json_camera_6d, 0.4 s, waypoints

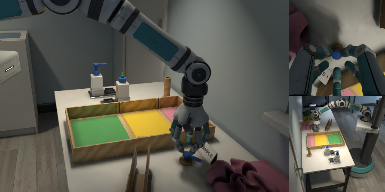R 139 159 874, -3 92 39, -34 -38 86, 38, tips 0 -28 145, 25 -8 145, 15 21 145, -15 21 145, -26 -8 145. Base. Camera 543, 3 -92 -39
{"arm": {"position": [0.139, 0.159, 0.874], "rotation": [-0.941, 0.100, -0.322, -0.336, -0.376, 0.864], "gripper": 0.038, "thumb": [0.000, -0.028, 0.145], "index": [0.025, -0.008, 0.145], "middle": [0.015, 0.021, 0.145], "ring": [-0.015, 0.021, 0.145], "little": [-0.026, -0.008, 0.145]}, "base": [0.000, 0.000, 0.000]}

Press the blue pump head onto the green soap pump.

{"arm": {"position": [0.138, 0.181, 0.883], "rotation": [-0.954, 0.083, -0.287, -0.297, -0.379, 0.876], "gripper": 0.023, "thumb": [0.000, -0.028, 0.146], "index": [0.025, -0.009, 0.145], "middle": [0.015, 0.021, 0.146], "ring": [-0.015, 0.020, 0.146], "little": [-0.025, -0.008, 0.146]}, "base": [0.000, 0.000, 0.000]}
